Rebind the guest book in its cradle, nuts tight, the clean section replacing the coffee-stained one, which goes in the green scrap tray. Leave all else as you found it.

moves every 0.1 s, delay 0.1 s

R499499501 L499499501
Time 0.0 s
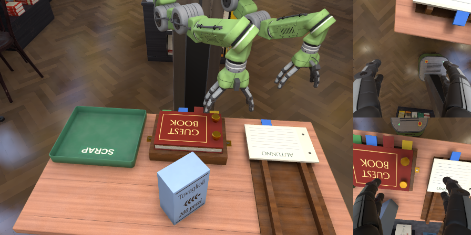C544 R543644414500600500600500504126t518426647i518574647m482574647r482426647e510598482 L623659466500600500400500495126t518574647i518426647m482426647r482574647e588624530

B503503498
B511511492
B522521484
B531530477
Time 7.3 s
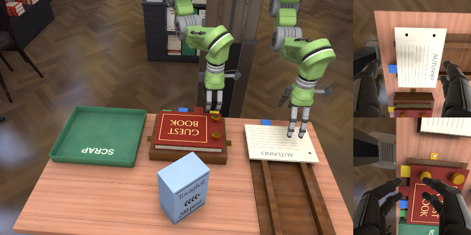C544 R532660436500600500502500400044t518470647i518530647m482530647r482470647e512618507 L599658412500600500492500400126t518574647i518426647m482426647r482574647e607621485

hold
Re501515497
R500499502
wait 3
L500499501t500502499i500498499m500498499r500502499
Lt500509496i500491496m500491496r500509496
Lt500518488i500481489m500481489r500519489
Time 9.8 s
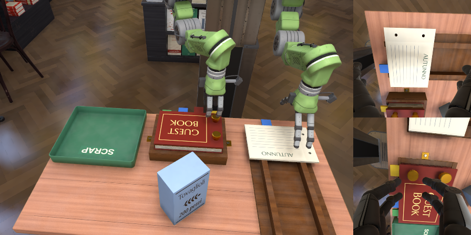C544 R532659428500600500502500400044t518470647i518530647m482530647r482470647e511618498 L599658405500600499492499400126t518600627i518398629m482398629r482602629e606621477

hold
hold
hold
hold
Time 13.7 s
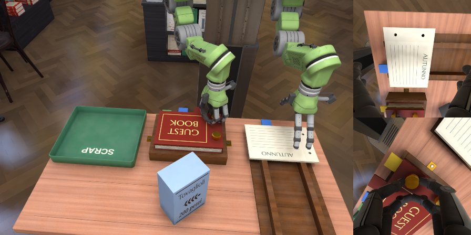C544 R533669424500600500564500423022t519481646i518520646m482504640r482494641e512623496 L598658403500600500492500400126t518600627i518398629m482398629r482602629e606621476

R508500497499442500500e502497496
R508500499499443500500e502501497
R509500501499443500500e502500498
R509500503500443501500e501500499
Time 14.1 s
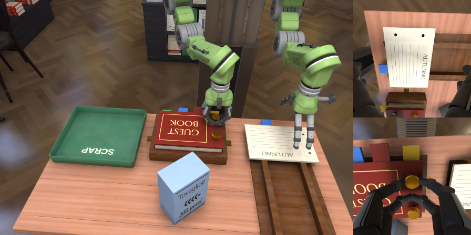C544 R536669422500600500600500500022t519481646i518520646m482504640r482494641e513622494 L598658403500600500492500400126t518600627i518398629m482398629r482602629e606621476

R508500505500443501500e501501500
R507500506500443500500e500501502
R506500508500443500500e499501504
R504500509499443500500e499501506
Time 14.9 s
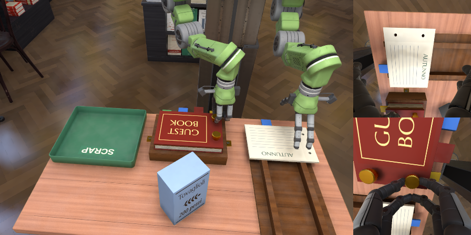C544 R541669427500600500483500599022t518481646i518520646m482504640r482494641e512622497 L599658403500600500492500400126t518600627i518398629m482398629r482602629e606621476

R495500508499443500500e497501508
R493500507499443500500e497501507
R492500506499442501500e497502506
R491500504500443501500e498501505
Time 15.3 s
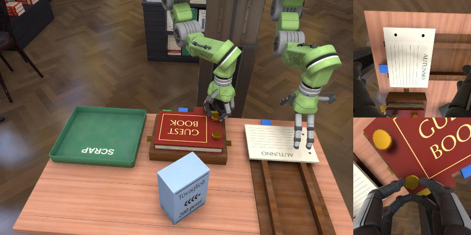C544 R539669430500600499414501551022t518481646i518520646m482504640r482494641e511622501 L598658403500600500492500400126t518600627i518398629m482398629r482602629e606621476

R490500502500443500500e498500503
R490500500500443500500e499499502
R491500498499447500500t500528486i500461478m500476485r500525485e500499501
R494500498500466500500t500510497i500485495m500491496r500509496
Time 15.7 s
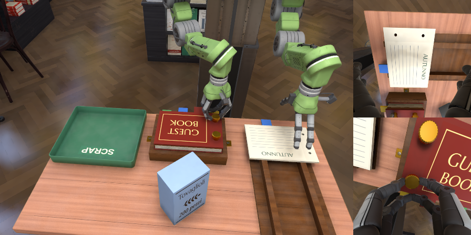C544 R535669431500600500405500468022t519481646i518520646m482504640r482494641e510622502 L598658403500600500492500400126t518600627i518398629m482398629r482602629e606621476

Rt500499500i500500501m500500501r500500501
Rt500499500i500501500m500501500r500499500
R500500501t500499499i500502500m500501499r500499499
Rt500499500i500502500m500501499r500499499
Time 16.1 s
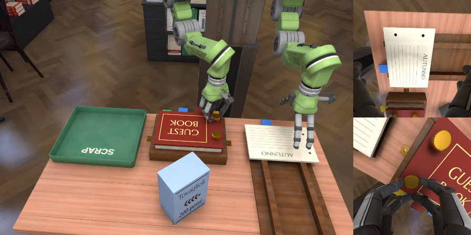C544 R534669430500600500414500450028t519478647i518521647m482506642r482492642e510622502 L598658403500600500492500400126t518600627i518398629m482398629r482602629e606621476

Rt500496500i500506500m500508501r500492501
Rt500492500i500507500m500516504r500485503
Ri500505500m500518504r500484504
Rt500497500m500514504r500487504
R501499501499504500500t500501500m500509502
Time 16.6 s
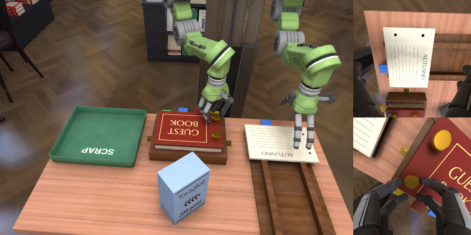C544 R534669430500600500414500450041t519471646i518527647m482519644r482480644e510622502 L598658403500600500492500400126t518600627i518398629m482398629r482602629e606621476

R504497500500524500500r500496501
R507496498500546500500
R507495495500555500500
R505496495500557500500r500499500
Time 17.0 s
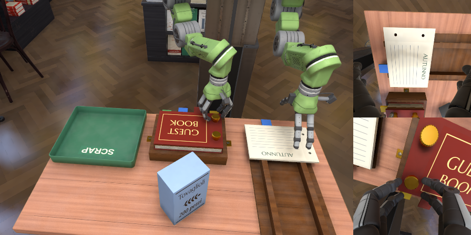C544 R535668430500600500401500484040t519472646i518528647m482527646r482473647e511623501 L598658403500600500492500400126t518600627i518398629m482398629r482602629e606621476

R504497496500558499500m500501500
R503499498500558499500e502504496
R502499499500557500500
R502499499500557500500e501502497
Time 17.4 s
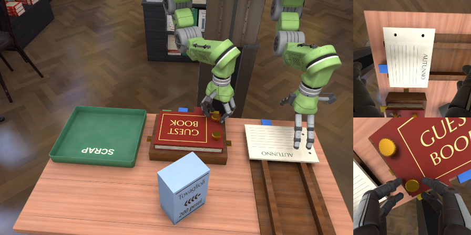C544 R537667427500600500424501565040t519472646i518528647m482528646r482472647e512626497 L598658403500600500492500400126t518600627i518398629m482398629r482602629e606621476

R501500498500557500500e501500497
R500500498500558500500e501500497
R500500498500558499500e501500497
R499500498500557499500e501500497
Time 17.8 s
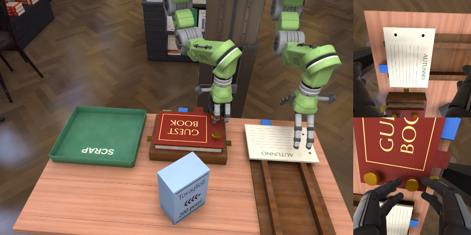C544 R538667426500600499501501600040t519472646i518528647m482528646r482472647e513627496 L598658403500600500492500400126t518600627i518398629m482398629r482602629e606621476

R498499498500557500500e501500497
R498499498500558500500e501500497
R497499499500558499500e500500499
R497500500500557499500e500499500
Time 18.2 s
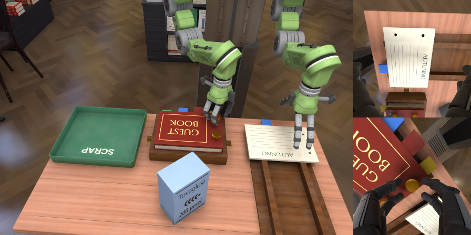C544 R537667425500600499578501563040t519472646i518528647m482528646r482472647e513627495 L598658403500600500492500400126t518600627i518398629m482398629r482602629e606621476

R496500500500557500500e500500499
R496500501500558500500e500500500
R497499501500557499500e499500501
R497499502500557499500e499500502
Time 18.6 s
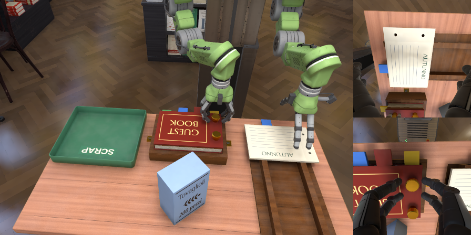C544 R536667425500600499598500481040t519472646i518528647m482528646r482472647e513627495 L598658403500600500492500400126t518600627i518398629m482398629r482602629e606621476

R496500503500558500500e499501502
R495501503500558500500e499501503
R495502504500557499500e498502504
R495502505500557499500e498502505
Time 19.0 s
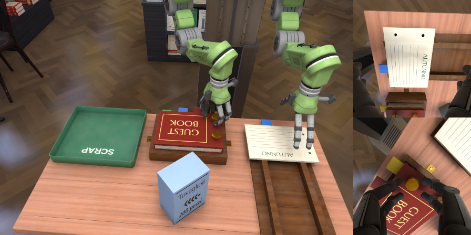C544 R534667425500600499548500412040t519472646i518528647m482528646r482472647e512627496 L598658403500600500492500400126t518600627i518398629m482398629r482602629e606621476

R495502507500558500500e498504505
R496502508500554500500
R498501506500533499500
R499500503500511500500
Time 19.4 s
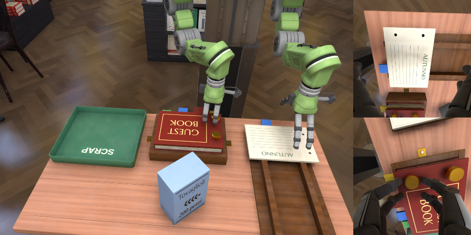C544 R532669428500600499466499406040t519472646i518528647m482528646r482472647e511630499 L598658403500600500492500400126t518600627i518398629m482398629r482602629e606621476

hold
hold
Rt500502500i500497500m500498500r500503500
Rt500508500i500491500m500492500r500508500
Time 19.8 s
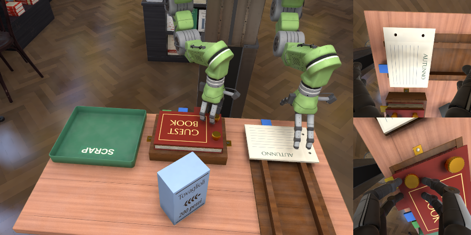C544 R532669428500600500457499410040t519472646i518528647m482528646r482472647e511630499 L598658403500600500492500400126t518600627i518398629m482398629r482602629e606621476

Rt500512500i500488500m500489500r500512500
Rt500512500i500488500m500489500r500512500
Rt500501500i500499499m500494500r500505500
Rt500499499i500500499m500496500r500505500
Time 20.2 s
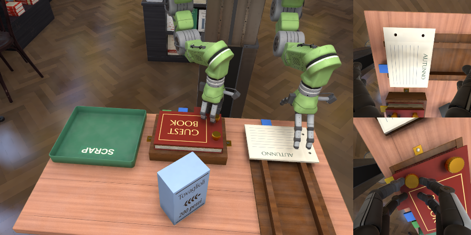C544 R532669428500600499457499410026t519479648i518521648m482518646r482484647e511630499 L598658403500600500492500400126t518600627i518398629m482398629r482602629e606621476

Rt500509497i500487496m500493498r500508497
Rt500524490i500467485m500474487r500527486
Rt500535482i500453471m500460473r500540472
Rt500538477i500450465m500462471r500537471
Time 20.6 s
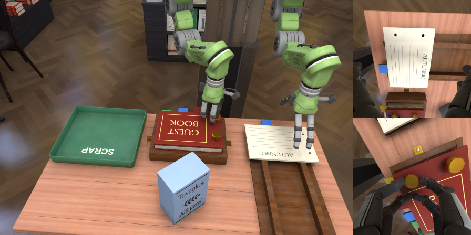C544 R532669428500600500457500410024t519480647i518520647m482506642r482495642e511630499 L598658403500600500492500400126t518600627i518398629m482398629r482602629e606621476

Rt500537478m500466474r500533474
Rm500466475r500533475
R500499500
R500500500
R500500500500496499500
R499500497500476500500
R499500494500455500500
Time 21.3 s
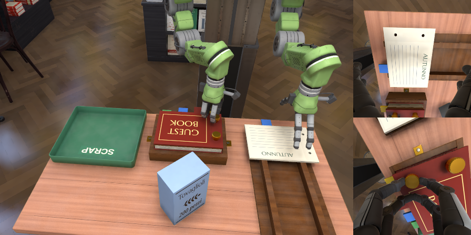C544 R532669428500600500459500409023t519481646i518520647m482506642r482497641e511630499 L598658403500600500492500400126t518600627i518398629m482398629r482602629e606621476

R500500492500445500500
R502500492500443500500
R504500493499442501500e501488496
R506500494499442501500
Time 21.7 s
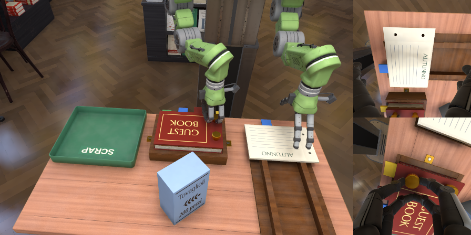C544 R532669425500600500534500406022t519481646i518520647m482506642r482497641e512627496 L598658403500600500492500400126t518600627i518398629m482398629r482602629e606621476

R507500496500442500500
R508500497500443500500
R509500499500443501500
R509500501499442501500e502499498
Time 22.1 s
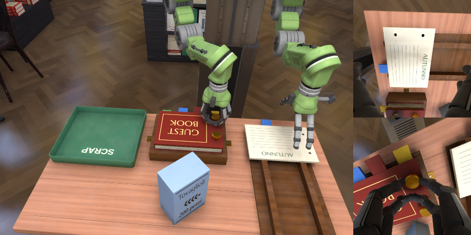C544 R534669422500600500594500466022t519481646i518520647m482506642r482497641e513622495 L598658403500600500492500400126t518600627i518398629m482398629r482602629e606621476

R509500503499442500500e501503499
R508500505500443500500e501501500
R507500507500443501500e500501502
R506500508500443501500e500502503
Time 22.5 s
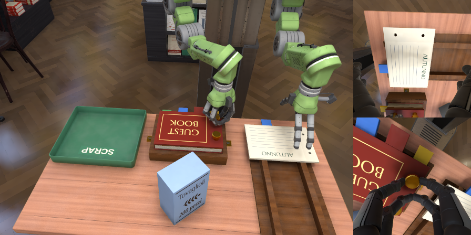C544 R538669422500600500586500550022t519482646i518520647m482506642r482497641e513621494 L598658403500600500492500400126t518600627i518398629m482398629r482602629e606621476

R504500509500443500500e499501505
R502500510500442500500e498501507
R500500510499442500500e497501508
R498500510499442500500e497501508
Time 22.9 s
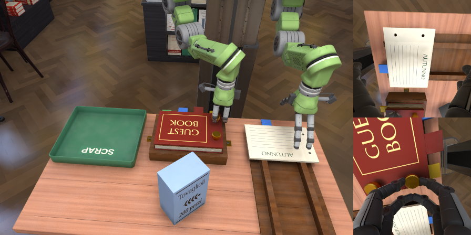C544 R541669426500600500517500599022t519481646i518520647m482506642r482497641e513622496 L598658403500600500492500400126t518600627i518398629m482398629r482602629e606621476

R496500509499443501500e497501508
R494500508500443501500e497501507
R493500507500442500500e497501507
R492500505500442500500e497501507
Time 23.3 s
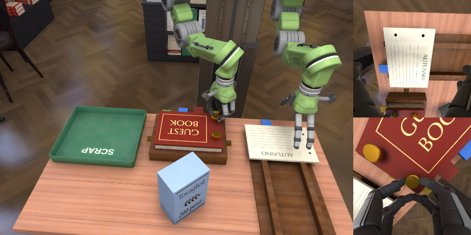C544 R540669429500600500435500576022t519481646i518520647m482506642r482497641e512622499 L599658403500600500492500400126t518600627i518398629m482398629r482602629e606621476

R491500503499442500500e498501505
R490500501499443500500e498501504
R490500499500443500500e499500502
R491500498500446500500t500528486i500459477m500473483r500526483e500498501
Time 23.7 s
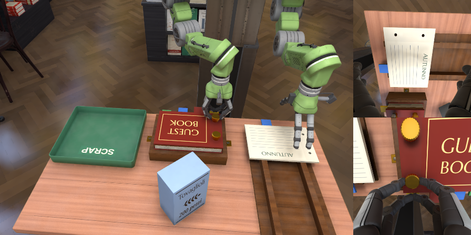C544 R536669431500600499400500499022t519481646i518520647m482506642r482497641e510622502 L598658403500600500492500400126t518600627i518398629m482398629r482602629e606621476

R495500498500466500500t500510496i500484495m500490495r500510495
Rt500499500i500500501m500500501r500500501
Rt500499500i500501500m500501500r500499500
Rt500499500i500502500m500501500r500499500
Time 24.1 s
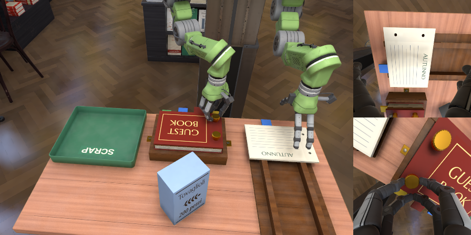C544 R534669430500600500414500449025t519480646i518520647m482507643r482496642e510621502 L598658403500600500492500400126t518600627i518398629m482398629r482602629e606621476

R500500501t500499499i500502499m500501499r500499499
Rt500495500i500505500m500507501r500492501
Rt500491500i500508499m500515502r500483503
Ri500505500m500516503r500482504
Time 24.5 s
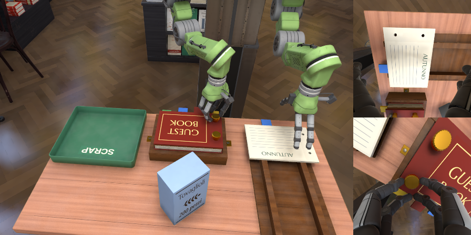C544 R534669430500600500414500450033t519476646i518524647m482511643r482491643e510621502 L598658403500600500492500400126t518600627i518398629m482398629r482602629e606621476

Rt500497500m500513503r500485503
R501499501500504500500t500501500m500508502
R504497499500524500500r500495501
R507495498500546500500
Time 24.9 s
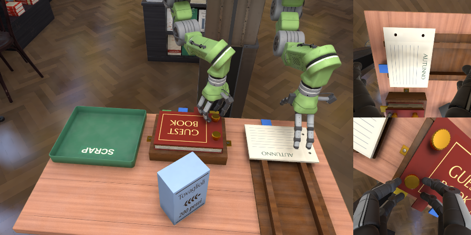C544 R534669430500600500410500456042t519471646i518529647m482526646r482474646e510621502 L598658403500600500492500400126t518600627i518398629m482398629r482602629e606621476

R507495496500555500500
R505496495500557500500m500501500
R504498496500558500500
R503499498500558499500e502506495
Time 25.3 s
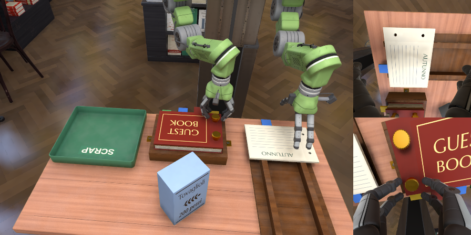C544 R537667428500600500407500537041t519472646i518529647m482527647r482472647e512625498 L598658403500600500492500400126t518600627i518398629m482398629r482602629e606621476

R502499499500557499500e501501498
R501500499500557500500e501500498
R501500498500557500500e501500497
R501500498500558500500e501500496
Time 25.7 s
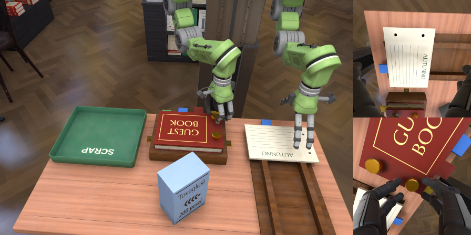C544 R538667427500600500469501595041t519472646i518529647m482528647r482472647e512626497 L598658403500600500492500400126t518600627i518398629m482398629r482602629e606621476

R500499498500558500500e501500497
R499499498500557499500e501500497
R498499498500557499500e501500497
R498500498500558500500e501500497
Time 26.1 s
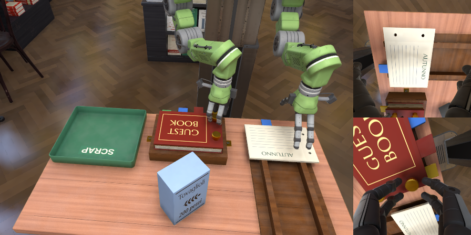C544 R538667425500600499553500585041t519472646i518529647m482528647r482472647e513627496 L598658403500600500492500400126t518600627i518398629m482398629r482602629e606621476

R497500499500558500500e500499498
R497500500500557499500
R497500500500557499500e500502500
R496499500500558500500e499498500
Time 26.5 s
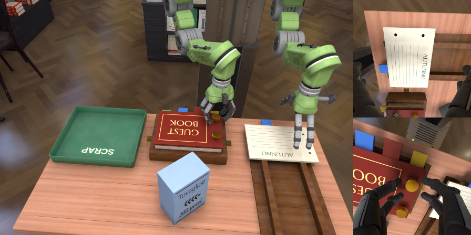C544 R536667425500600499599500514041t519472646i518529647m482528647r482472647e513627495 L598658403500600500492500400126t518600627i518398629m482398629r482602629e606621476

R496499502500558500500e499497501
R497500503500557499500e499501502
R496500503500557499500e499502502
R495501503500558500500e499502502
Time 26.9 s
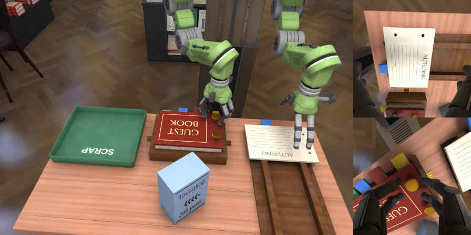C544 R535667425500600499574499433041t519472646i518529647m482528647r482472647e512627496 L598658403500600500492500400126t518600627i518398629m482398629r482602629e606621476

R495501503500558500500e499501503
R495502505500557499500e498504504
R495502507500557499500e498507505
R496502509500554500500
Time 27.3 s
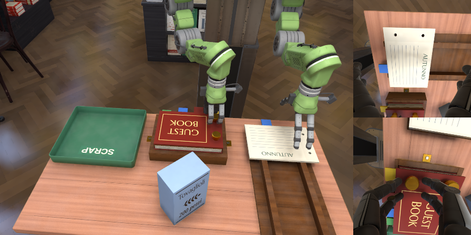C544 R533668427500600499496499400041t519472646i518529647m482528647r482472647e512628497 L598658403500600500492500400126t518600627i518398629m482398629r482602629e606621476

R498501506500533500500
R500500502500511500500
hold
R500500501500500500500
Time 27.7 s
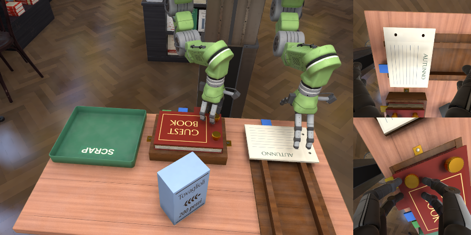C544 R532668428500600499456499410041t519472646i518529647m482528647r482472647e511631499 L598658403500600500492500400126t518600627i518398629m482398629r482602629e606621476

hold
Rt500502500i500497500m500497500r500503500
R500499501t500508500i500491500m500492500r500508500
Rt500511500i500488500m500488500r500512500
Rt500511500i500488500m500488500r500512500
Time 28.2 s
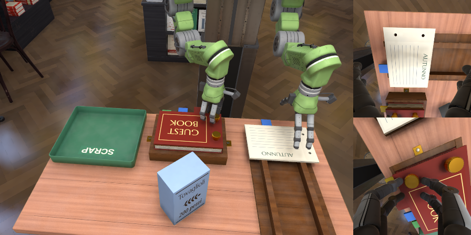C544 R532668428500600499456499410032t519476646i518524647m482524647r482476647e511631499 L598658403500600500492500400126t518600627i518398629m482398629r482602629e606621476

Rt500502499i500495498m500495498r500505498
Rt500515493i500476489m500480490r500520490
Rt500528485i500459475m500466478r500534478
Rt499534480i500453467m500461472r500539472
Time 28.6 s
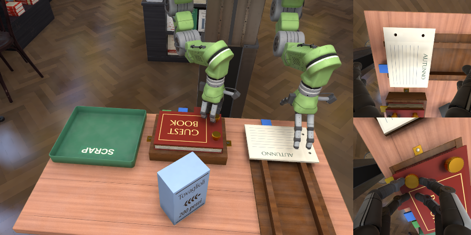C544 R532669428500600500456500410024t519480646i518520646m482508642r482492642e511631499 L598658403500600500492500400126t518600627i518398629m482398629r482602629e606621476

Ri500454469m500471479r500529479
R500499501t499535480i500452468m500469479r500531479
Rt500534481
hold
